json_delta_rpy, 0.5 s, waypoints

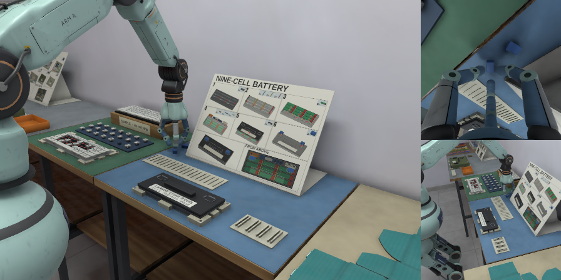R 542 158 37, 0 -1 -100, 40 -92 0, 24, tips 0 -20 145, 17 10 145, -17 10 145. Base. Camera -168 -658 442, 69 63 -34, 68 -73 2

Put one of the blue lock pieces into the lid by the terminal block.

{"arm": {"position": {"x": -0.3, "y": -0.1, "z": -23.7}, "rotation": {"roll": 0.0, "pitch": 0.0, "yaw": 1.2}, "grip": 0.21, "thumb": {"thumb_x": 0.0, "thumb_y": -2.2, "thumb_z": 0.8}, "index": {"index_x": 2.1, "index_y": 1.5, "index_z": 1.7}, "middle": {"middle_x": -2.8, "middle_y": 1.4, "middle_z": 1.7}}, "base": {"forward": -0.2, "left": -0.2, "turn_left": 0.0}}
